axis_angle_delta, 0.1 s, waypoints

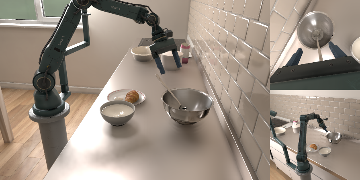R 532 111 214, 40 -28 -87, -70 -70 -10, 90. Camera 497 -808 516, -12 90 -41, 99 14 1

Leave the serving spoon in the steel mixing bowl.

done
